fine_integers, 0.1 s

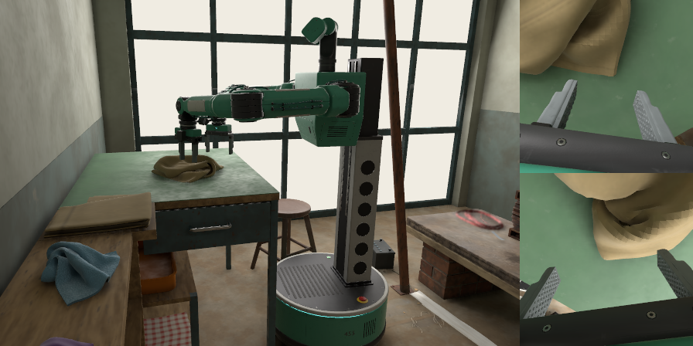R 504 -144 891, 0 0 -100, 82 -57 0, 110. L 645 59 903, 3 1 -100, -65 76 -1, 64. Base. Camera 642 1588 1225, -18 -95 -25, -98 18 1
50448,-14401,89119,-27781,-14584,-13,11000,64510,5879,90253,-10829,29164,-11,6423,0,0,0

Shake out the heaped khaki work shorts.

50437,-14400,89122,-27782,-14586,-14,11000,63931,5735,88958,-12342,28905,-33,6423,9,-25,-1
